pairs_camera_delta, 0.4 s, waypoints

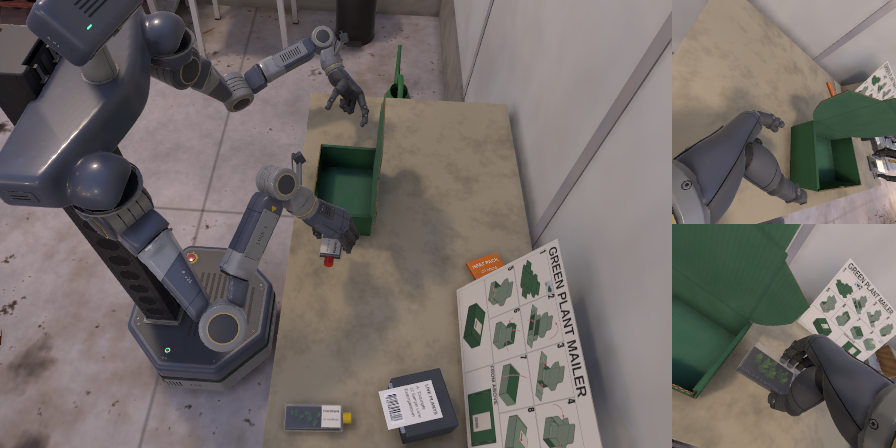R -7 29 1172, -2 55 83, 99 10 -5, 49, tips 16 15 124, 21 79 125, 4 79 125, -13 78 122, -28 87 109. L 30 -318 1431, -17 94 -30, -88 -29 -39, 96, tips 15 12 123, 23 -105 124, 6 -106 126, -10 -40 66, -21 -39 59. Base. Camera 1119, 1 -55 -83

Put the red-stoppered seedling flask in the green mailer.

R: position x=+14 y=-83 z=+58 rotation rx=+0.4 ry=-0.2 rz=-0.7 grip=-15 thumb thumb_x=-1 thumb_y=+22 thumb_z=-4 index index_x=+0 index_y=-13 index_z=-2 middle middle_x=+0 middle_y=-5 middle_z=-1 ring ring_x=+0 ring_y=-5 ring_z=-1 little little_x=+0 little_y=-1 little_z=+0 | L: position x=+0 y=+0 z=+0 thumb thumb_x=+0 thumb_y=+0 thumb_z=+0 ring ring_x=+0 ring_y=+0 ring_z=+0 little little_x=+0 little_y=+0 little_z=+0 | base forward=+0 left=+0 turn_left=+0.0
